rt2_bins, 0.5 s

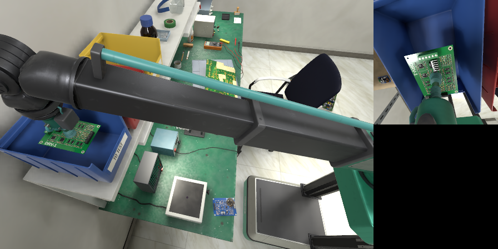R 1012 182 582, 9 1 -100, 0 -100 -1, 0. Camera 693 328 927, 13 -55 -83, -98 -20 -1

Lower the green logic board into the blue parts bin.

0 140 127 71 125 142 128 255
